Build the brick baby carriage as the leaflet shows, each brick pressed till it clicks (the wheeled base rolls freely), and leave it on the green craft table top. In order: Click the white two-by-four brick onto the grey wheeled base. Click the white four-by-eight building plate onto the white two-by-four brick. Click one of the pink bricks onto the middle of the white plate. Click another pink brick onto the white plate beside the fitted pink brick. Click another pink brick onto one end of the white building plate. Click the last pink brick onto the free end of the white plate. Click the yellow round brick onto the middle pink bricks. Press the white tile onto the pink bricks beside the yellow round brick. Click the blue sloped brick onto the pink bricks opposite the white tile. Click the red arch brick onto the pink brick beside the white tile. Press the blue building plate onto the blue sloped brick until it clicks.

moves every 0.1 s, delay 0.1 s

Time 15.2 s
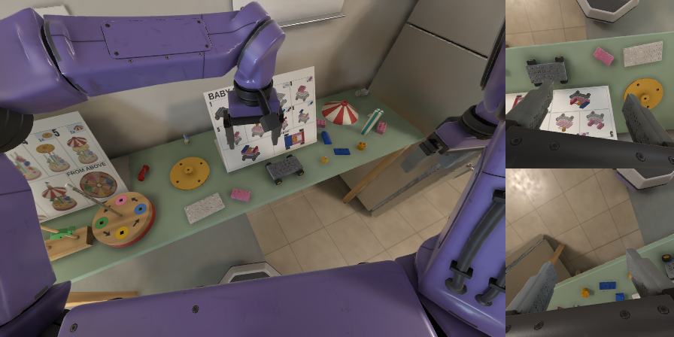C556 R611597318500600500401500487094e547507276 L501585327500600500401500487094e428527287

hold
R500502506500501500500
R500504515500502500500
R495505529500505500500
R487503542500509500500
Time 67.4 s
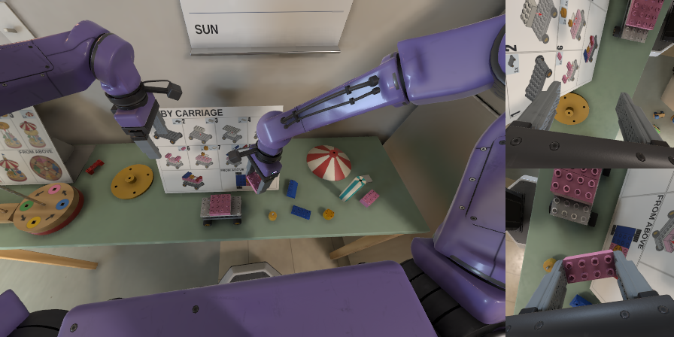C556 R500625321479598493454496589063e568516293 L438590333500600499505499400076e389532265

R429496473498523502500 L485488508
R430499473497523502500
R437503476498521502500
R445506480498519502500
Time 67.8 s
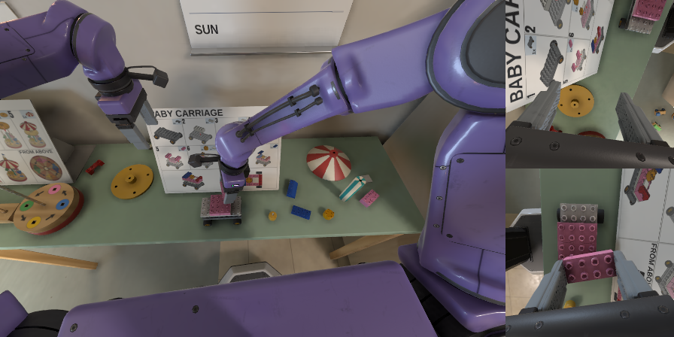C556 R478625312477597496477498597063e549514289 L433587335500600499505499400076e389531264

R458509486499515501500
R470511491499511501500e474510497
R482511495499507501500
R491509498
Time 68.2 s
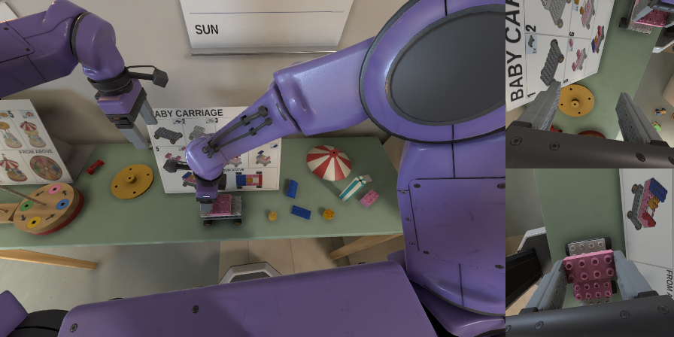C556 R465627308477597499493500600063e535515284 L433586335500600500505500400076e389531264

hold
R499503500e501502505
hold
L500500500
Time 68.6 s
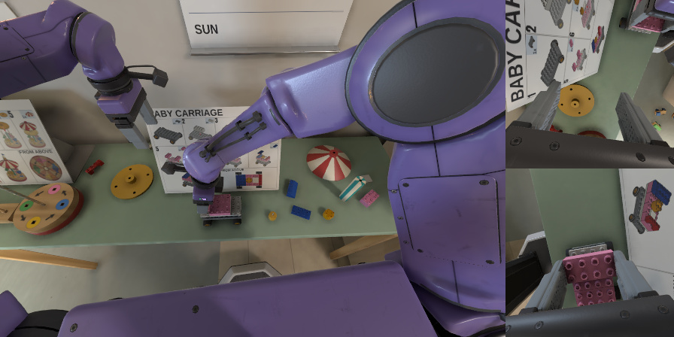C556 R464629308476597499495500600063e533517285 L433586335499600500505500400076e389531264

hold
hold
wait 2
Re503501504
R501500500e506503508
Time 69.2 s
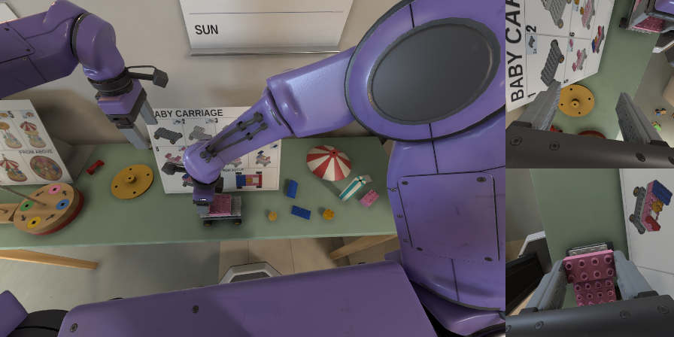C556 R464629308476597499495500600063e534518286 L433587335500600500505500400076e389531264

Re508504510
R499502499
R496504497
R496508497
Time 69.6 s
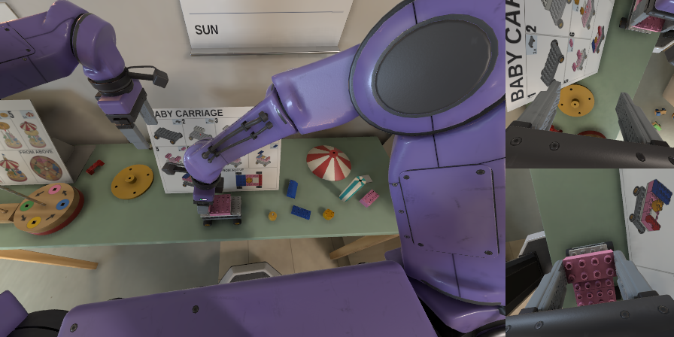C556 R464630307476597499495500600063e535519289 L433587335499600500505500400076e389531264

R497512498
R499515500
R501515501
R501512501e497507506
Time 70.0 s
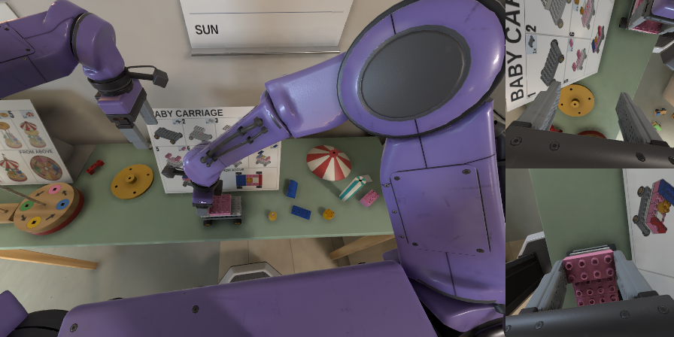C556 R463633307476597499495500600063e533520289 L433587335500600500505500400076e389531264

R501508500e500506506
R500505499e501504505
R500503498
R501504499
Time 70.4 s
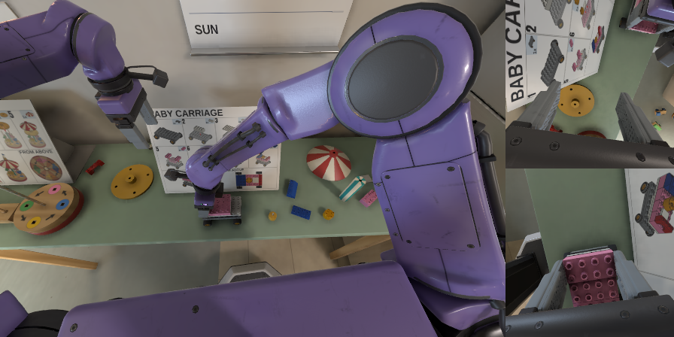C556 R463636307476597499495500600063e533522291 L433587335500600500505500400076e389531264

R501506500
R501509500
R501512500e497507505
R501514500500500500500e497508506
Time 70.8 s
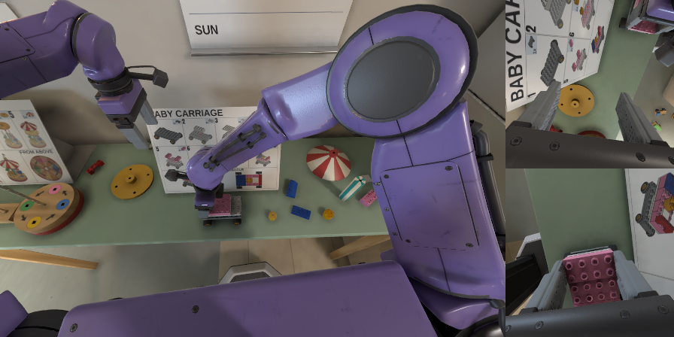C556 R463636307475597499495500600063e532523292 L433586336499600500505500400076e389531264

R501514500
R501512500500500498500
R501512500500500497500
Re495507503
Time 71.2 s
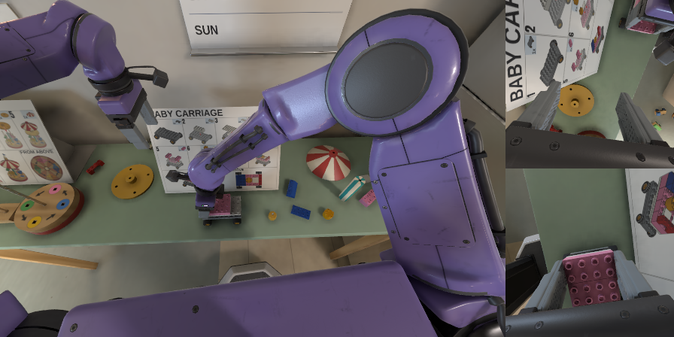C556 R462637307474597499495499600063e532524293 L433586336499600500505500400076e389531265

R501510500500500498500
R501507500
R501504500499500500500e498499498
R501503500e497499497
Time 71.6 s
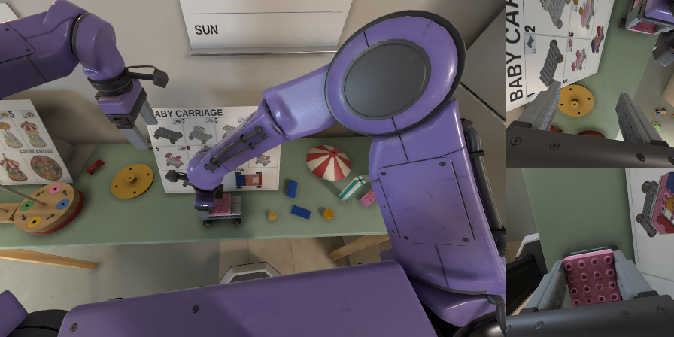C556 R462637307475597500496499600063e533524294 L433586336499600500505500400076e389531265

Re497499498
hold
hold
hold
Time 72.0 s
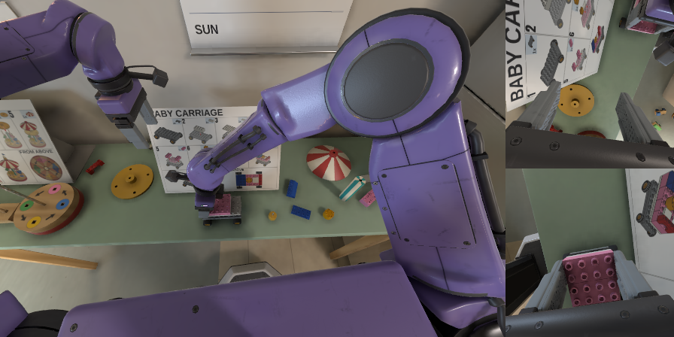C556 R463637307475597499496499600063e532523292 L433586336500600500505500400076e389531264

hold
hold
R500500500500500500500
hold
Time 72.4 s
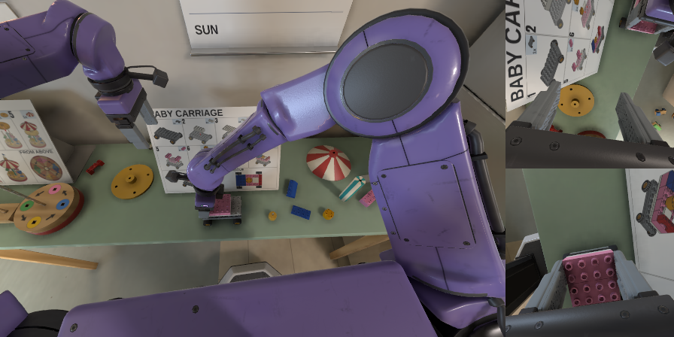C556 R463637307475597499496499600063e532523292 L433586336499600500505500400076e389531264

hold
hold
R500500500500500500513
hold
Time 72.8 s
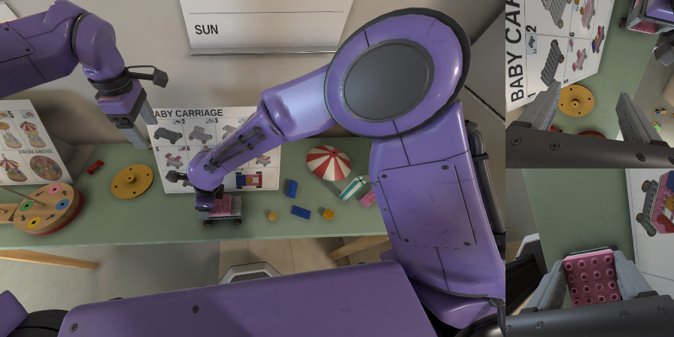C556 R463637307475597499496499600063e532523292 L433587335500600500505500400076e389531264

hold
hold
hold
R500494500
R501486500e503492493
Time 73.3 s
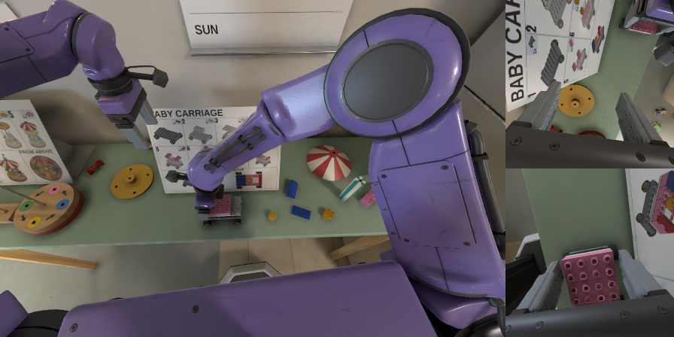C556 R463637307475597499496500600076e532523292 L433587335500600500505500400076e389531264

R503480499499500499500e507487490
R506477499499501499500
R516479500498503498500
R528482503498506497500e517482487
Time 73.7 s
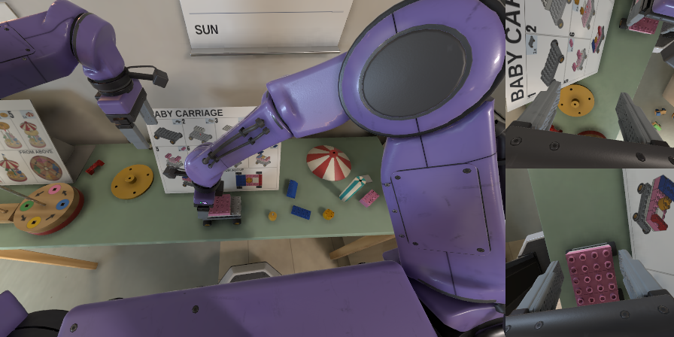C556 R464632307476597499496500600076e534520289 L433587335500600500505500400076e389531264

R544488508497509496500e520480486
R557495512496511496500e525481488
R566501516496512496500e529485494
R570506517496513495500e528489496
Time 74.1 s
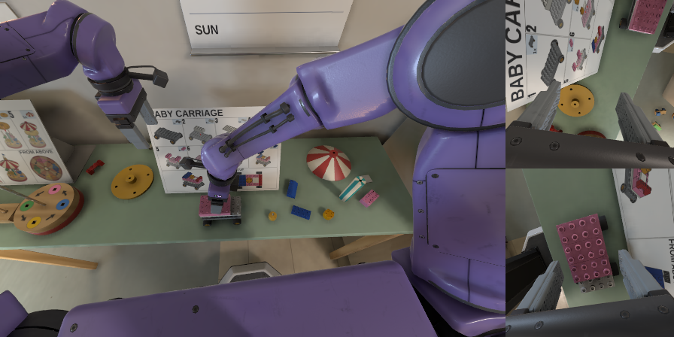C556 R477628309479598498506503600076e540514286 L433587335500600500505500400076e389531264

R572509518497512495500e527492498
R572512518497511495500
R572513518497510495500
R572514517497509495500
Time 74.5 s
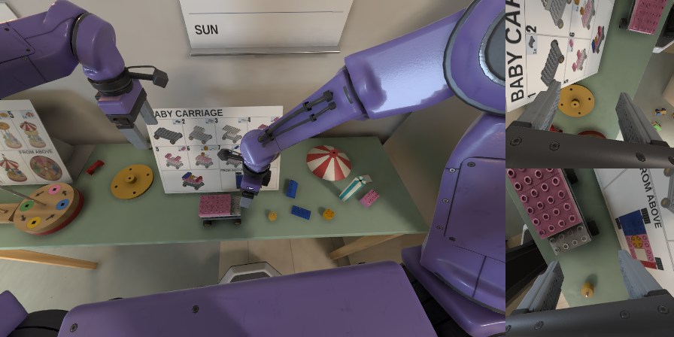C556 R499631315483599497518506598076e549511285 L433587335500600500505500400076e389531264

R573515516497509495500
R573515515498508495500
R574514514498507494500e529503505
R574512512499506494500e530503504
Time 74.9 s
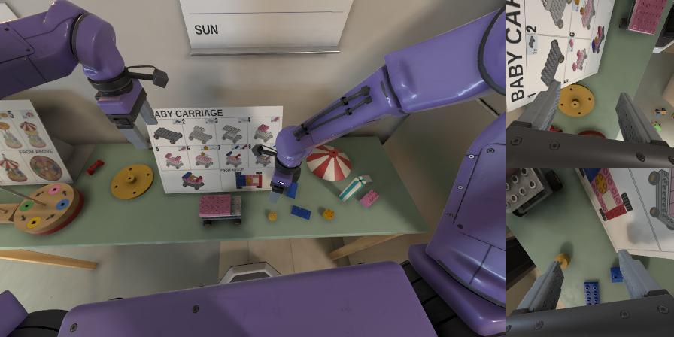C556 R522635320487599495528508596076e559511287 L433587335500600500505500400076e389531264

R575510510498506494500
R575508507498507494500
R576504505498508494500
R576500502499509494500
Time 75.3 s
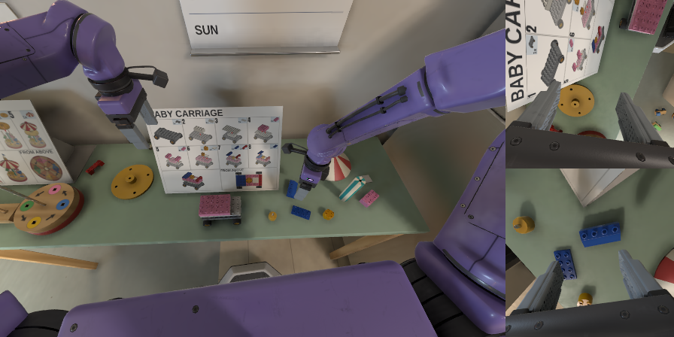C556 R545638324492600494535508593076e569512288 L433587335500600500505500400076e389531264

R576496498499511494500e526496485
R576492495499513493500e524495482
R575490493498515493500
R575488492498517493500
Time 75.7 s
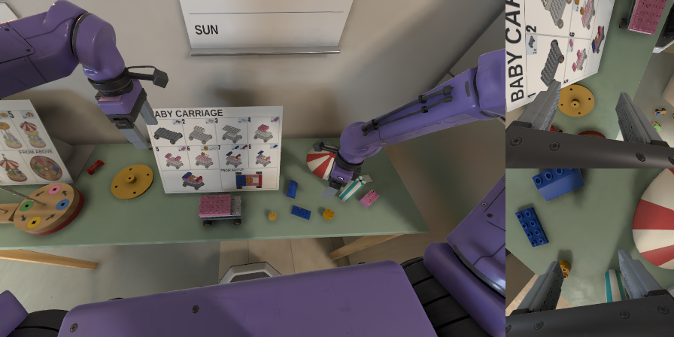C556 R568637323497600493547507588076e578511284 L433587335500600500505500400076e389531264

R575488491499519493500
R574489490499520492500e511496486
R568494492499520492500
R559501494499519493500
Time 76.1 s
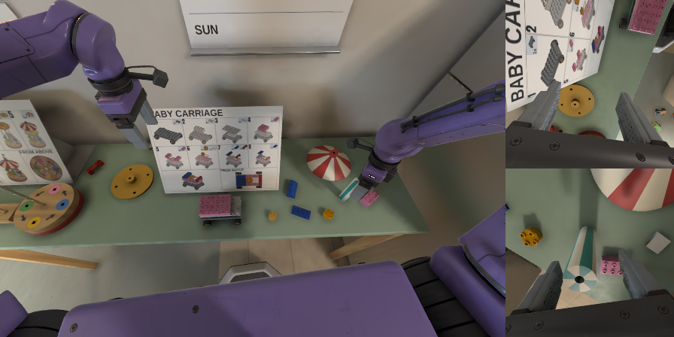C556 R591633321502600492564505577076e583509278 L433587335500600500505500400076e389531264

R544508498500516494500
R531513501500512495500
R518512502500507496500
hold
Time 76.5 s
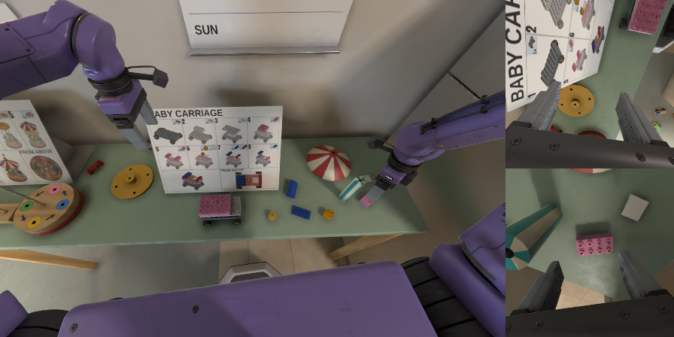C556 R604636320506599491576501565076e585511279 L433587335499600500505500400076e389531264

hold
hold
hold
R500500500
R500501500500501500500
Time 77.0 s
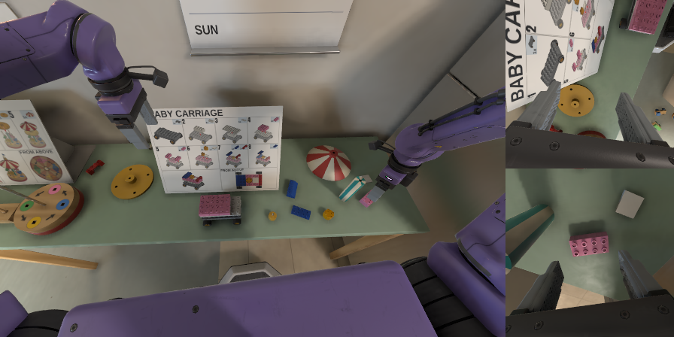C556 R606637320508599491577500564076e585512282 L433587335499600500505500400076e389531264

R500509500500502500500
R500520500500503500500
R500530500500503500500
R501535500500503500500e508521523
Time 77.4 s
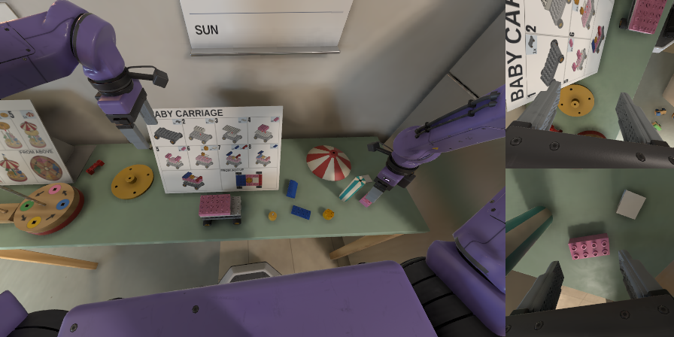C556 R606640320508599490578500562076e585514284 L433587335500600500505500400076e389531264

R501533500
R500528500
R500519500
hold
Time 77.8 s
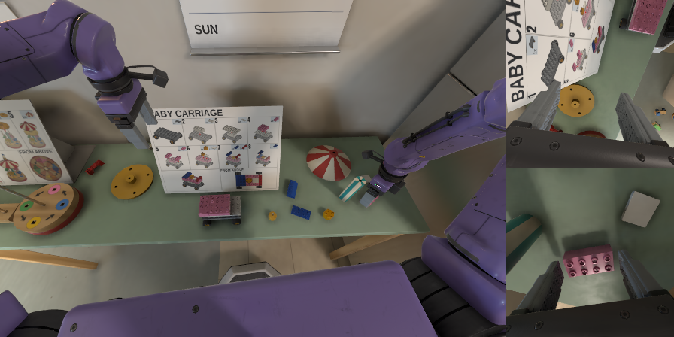C556 R606650320507599490580500560076e587520291 L433586335499600500505500400076e389531264

hold
R500501500500500500476
R500500500
hold
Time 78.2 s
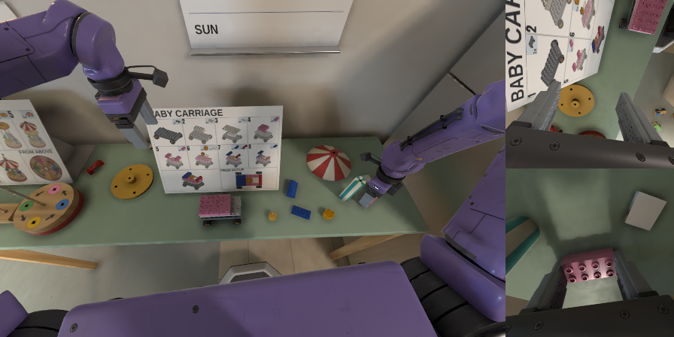C556 R606652320507599490580500560063e588522292 L433586335499600500505500400076e389531264

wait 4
Re509500495
Re516501491
Re522502488
R500496500
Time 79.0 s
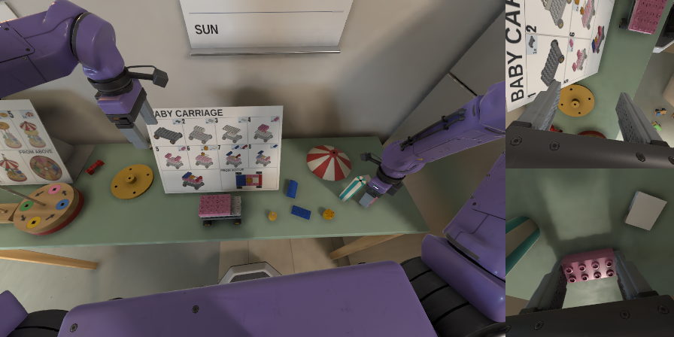C556 R606652320507599490580500560063e591522290 L433586335500600500505500400076e389531264

R500489500
R501480502
R502473505500499500500
R502470511501496500500e502487481
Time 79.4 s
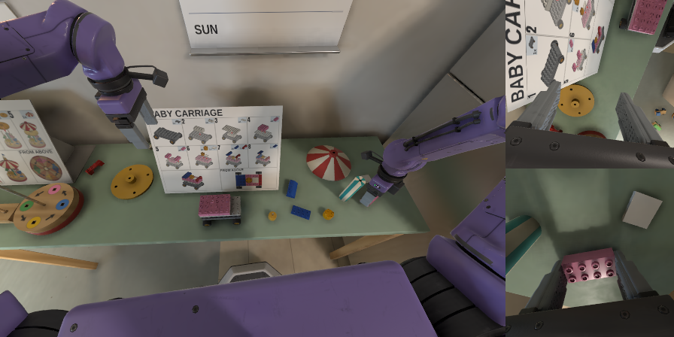C556 R606649320507599490580500560063e593520288 L433586335499600500505500400076e389531264

R500470520501493500500e502490485
R493472530501489500500e501495492
R483477541500485500500
R470481545500482500500
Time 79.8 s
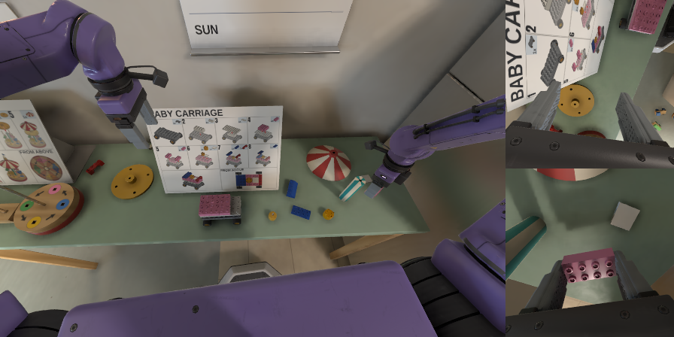C556 R606640326508599492576500565063e593517283 L433586336499600500505500400076e389531264

R457486545500480501500
R447488538501480501500e482502516
R438489527501482501500e478499513
R434489516501484500500e473495508
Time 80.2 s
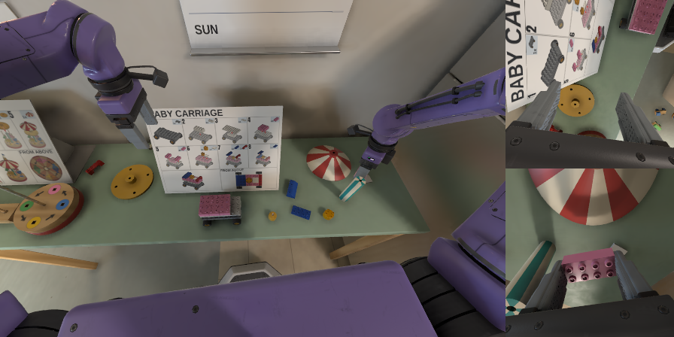C556 R595635339509599493561500579063e589518287 L433587335499600500505500400076e389531264

R430489505500486500500e470492504
R429489497500487500500
R429489490500488501500
R430490485500489501500
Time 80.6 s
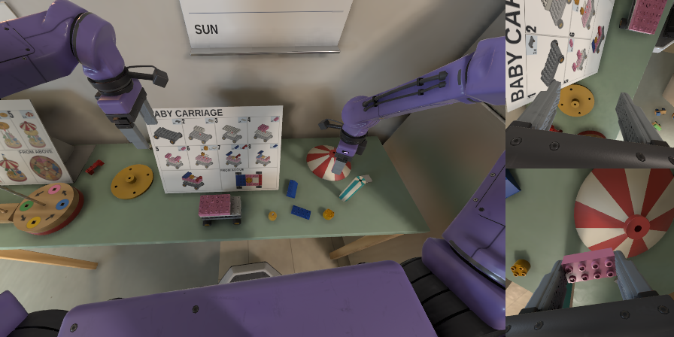C556 R574631343511599495547499588063e580515289 L433586335499600500505500400076e389531264

R431491481500490501500e468489494
R432491478500490500500e468490494
R432492476500490500500e469492493
R432493475500490500500e468493492
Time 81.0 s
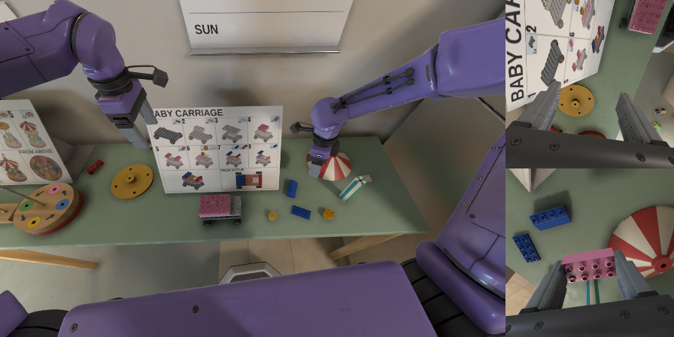C556 R552628338511599497537499593063e569512287 L433586335499600500505500400076e389531264

R433494473500490501500e468495492
R433494471499490501500e467496491
R434495470499489500500e467497491
R435496469499489500500e467499492
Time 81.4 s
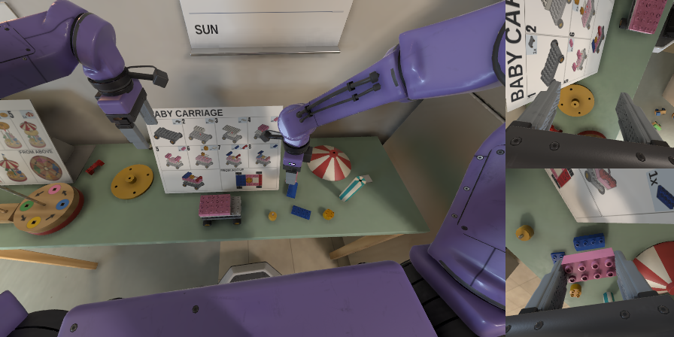C556 R528626328512599498525499597063e555510284 L433587335499600499505500400076e389531264

R435498468500489500500e467501492
R435499468500488500500
R436501468500488501500
R440502470499488501500
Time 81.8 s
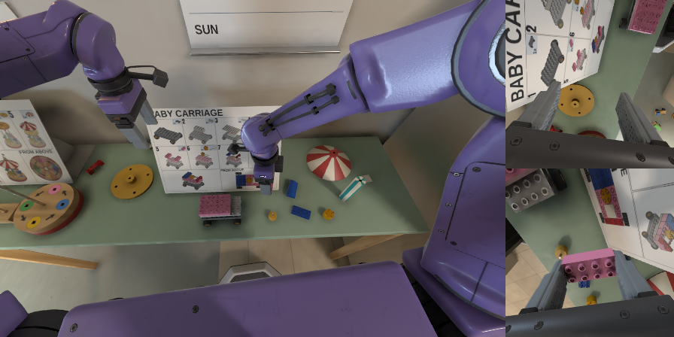C556 R511625320513599499514499599063e547510282 L433586335499600500505500400076e389531264

R447505473499489501500
R457507478499490500500e474510500
R468509483499491500500e481510504
R478510489500493500500e489509508
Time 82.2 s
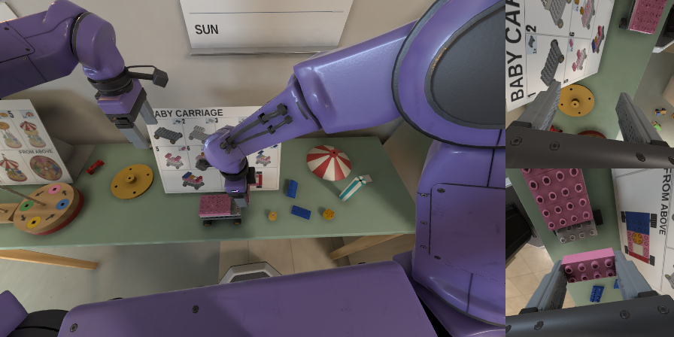C556 R493627311513599500501500600063e537512280 L433586335499600500505500400076e389531264

R488509494e494507507
R494507498
hold
R500502500
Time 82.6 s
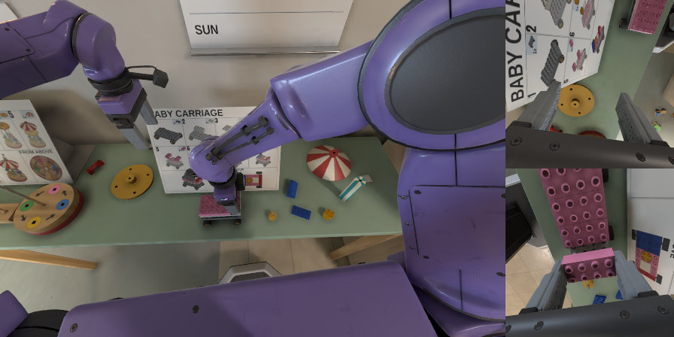C556 R488630308513599501495500600063e533515282 L433587335499600500505500400076e389531264

Re503501504
hold
hold
hold
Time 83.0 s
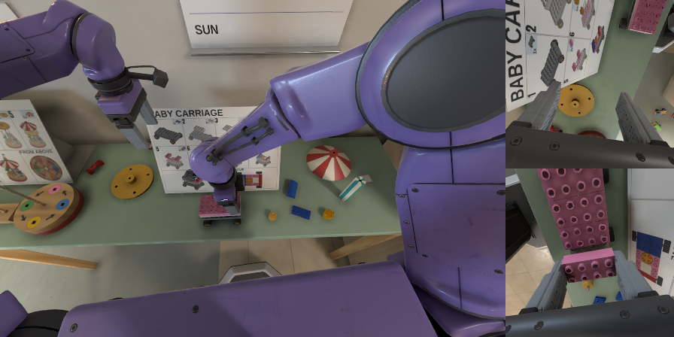C556 R487630308513599501495500600063e534515283 L433587335500600500505500400076e389531264

R500500500
hold
R500501500
R500503500
R500504500
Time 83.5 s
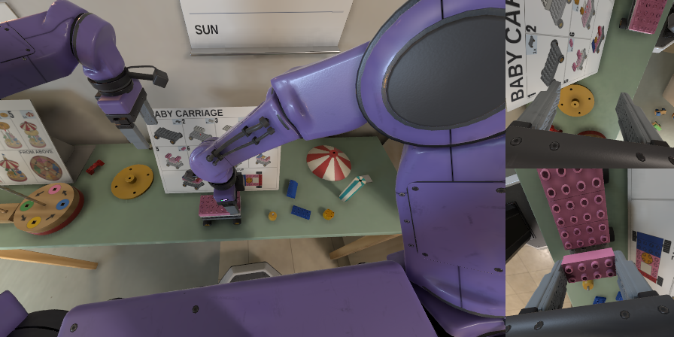C556 R487630308513599501495500600063e534515283 L433587335500600500505500400076e389531264

hold
hold
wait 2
R500498500
R500496500
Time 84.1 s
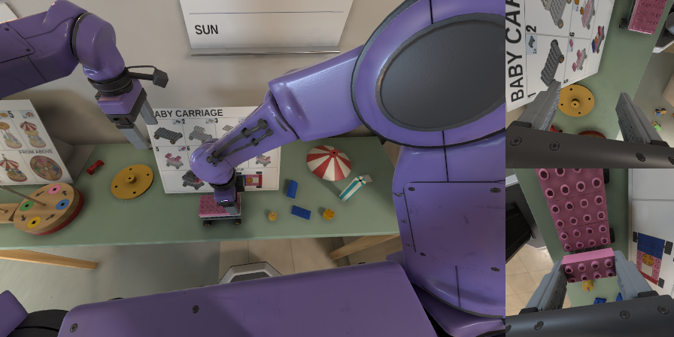C556 R487631308513599501495500600063e533516283 L433587335500600500505500400076e389531264

R500494500
R500494500
R500497500
hold
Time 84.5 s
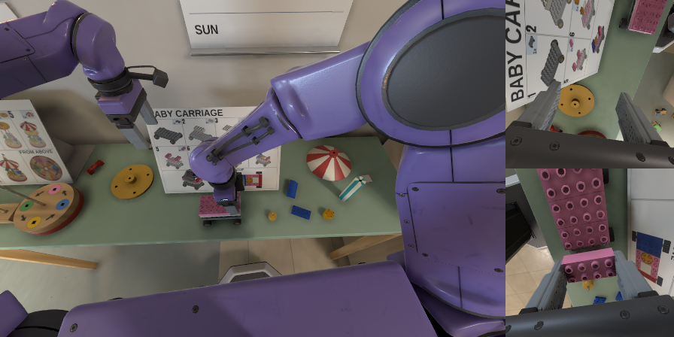C556 R487630308513599501495500600063e534515283 L433587335500600500505500400076e389531264

R500501500
R500502500
hold
hold
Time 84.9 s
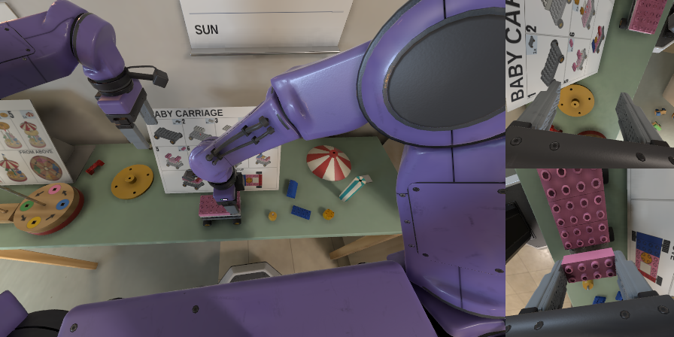C556 R487630308513599501495500600063e534515283 L433587335500600500505500400076e389531264

hold
R501502500
R501504500
hold
R500503500
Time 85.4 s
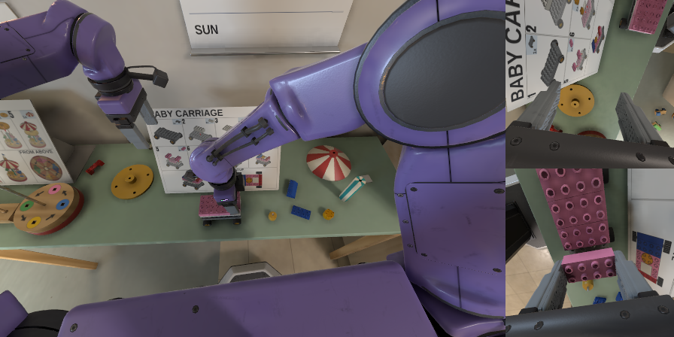C556 R487631308513599501495500600063e534515283 L433587335499600500505500400076e389531264

hold
hold
hold
R500498500
R500496500
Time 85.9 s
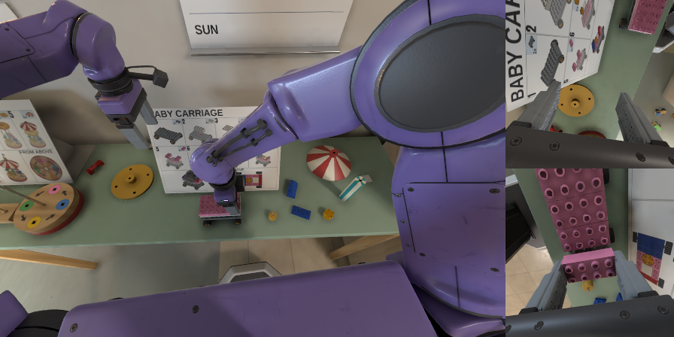C556 R487631308513599501495500600063e533516283 L433587335500600500505500400076e389531264

R500495500
R500494499
R500497499
hold
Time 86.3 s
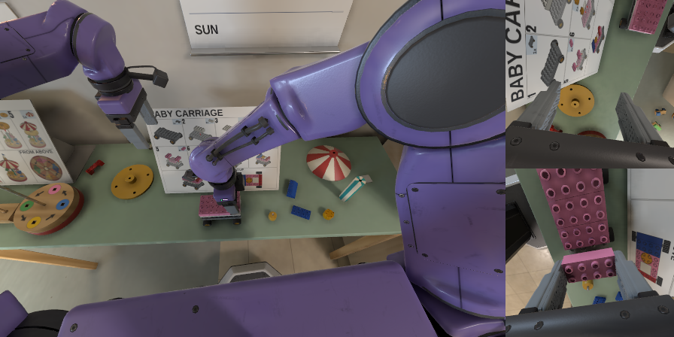C556 R487630308513599501495500600063e534515283 L433587335500600500505500400076e389531264

R501501500
R500502500
hold
R500501500
hold
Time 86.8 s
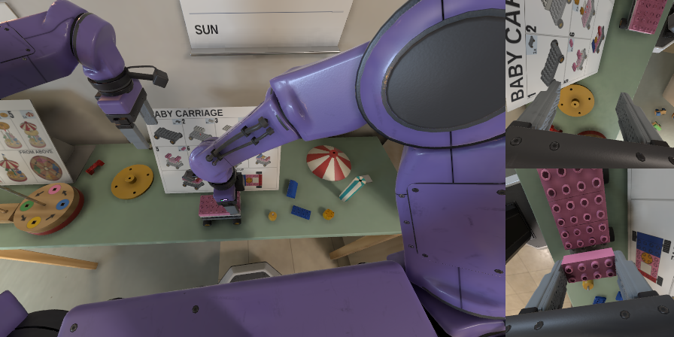C556 R487630308513599501495500600063e534515283 L433587335499600500505500400076e389531264

hold
R501502500
R500503500
hold
R500502500
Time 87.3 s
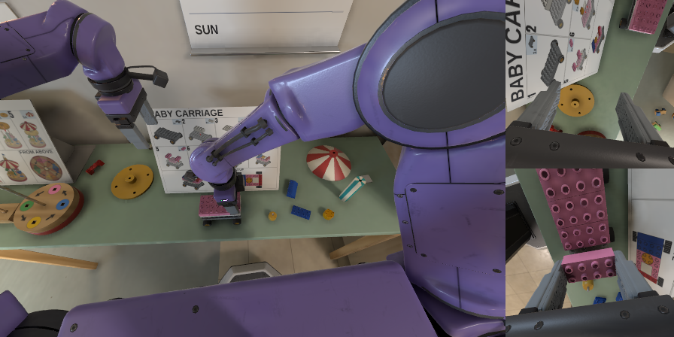C556 R487631308513599501495500600063e533516283 L433587335499600500505500400076e389531264

hold
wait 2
R500498500
R500496500
R500495500
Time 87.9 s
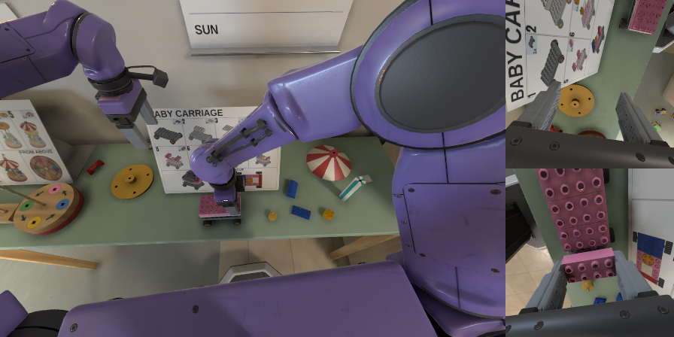C556 R487631308513599501495500600063e533516283 L433587335499600500505500400076e389531264

R500494500
R500497500
R500499500
R500501500
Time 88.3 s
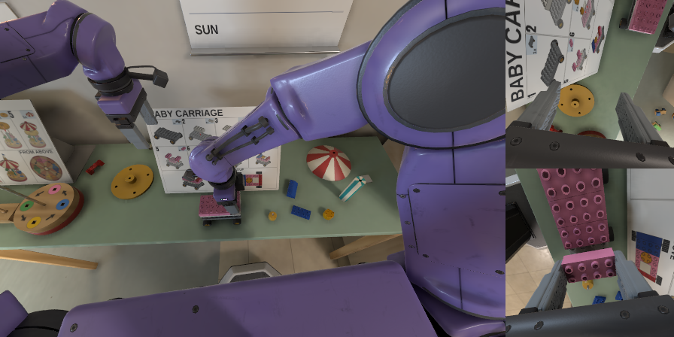C556 R487629308513599501495500600063e534515282 L433587335499600500505500400076e389531264

R500502500
hold
hold
hold
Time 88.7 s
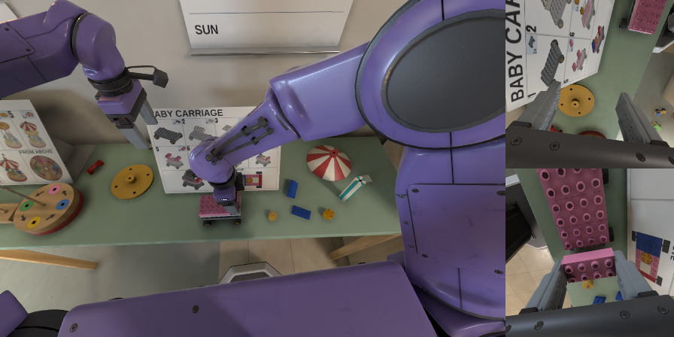C556 R487630308513599501495500600063e533515282 L433587335500600500505500400076e389531264

R501502500
R501504499
R501505499
R500503500
hold
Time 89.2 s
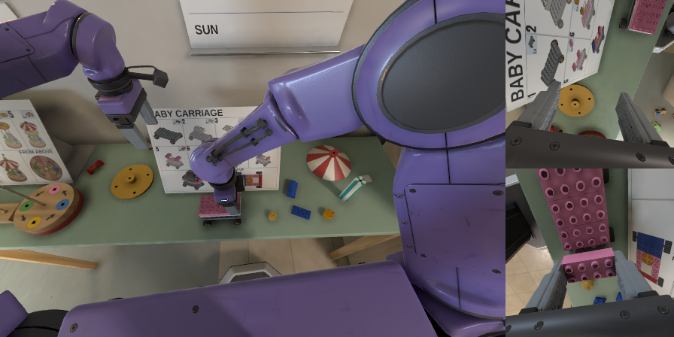C556 R488631308513599501495500600063e533515283 L433587335499600500505500400076e389531264

hold
hold
R500498499
R500496499
R500495499
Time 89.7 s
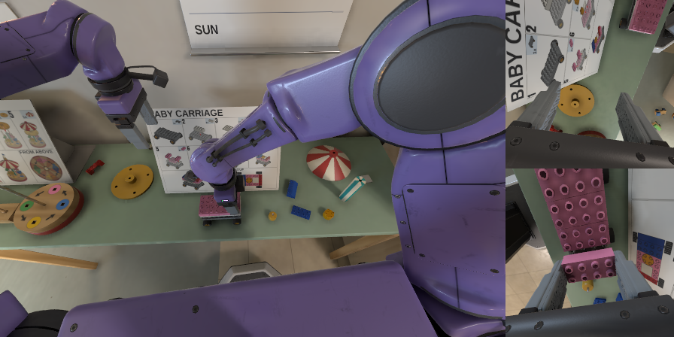C556 R487631308513599501495500600063e533516283 L433587335499600500505500400076e389531264

R500494500
R500497500
hold
R500501500
